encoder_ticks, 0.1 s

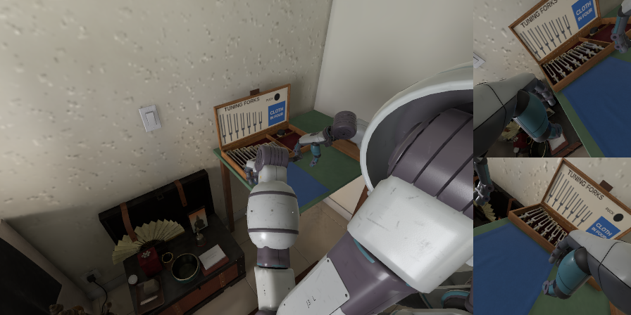R joints 24 35 -26 130 16 -81 34, 540 -155 85, 1 1 -100, 99 15 1, 46, tips 22 24 153, 30 90 154, 6 92 154. L joints 22 24 -23 130 10 -88 27, 537 125 94, 0 -1 -100, -99 13 0, 48, tips 21 -23 153, 30 -92 154, 6 -92 154. Torso joints 510. Base. Camera 23 537 748, 67 -41 -61, -56 -83 -5
2317,2451,1747,3523,2230,1132,2432,46,22,24,153,30,90,154,6,92,154,2298,2327,1788,3531,2164,1052,2354,48,21,-23,153,30,-92,154,6,-92,154,510,0,0,2048

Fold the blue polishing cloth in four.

2299,2434,1740,3532,2190,1115,2463,48,22,23,153,30,93,154,6,93,154,2313,2280,1730,3515,2109,1041,2364,48,22,-24,153,30,-92,154,6,-92,154,510,0,0,2048
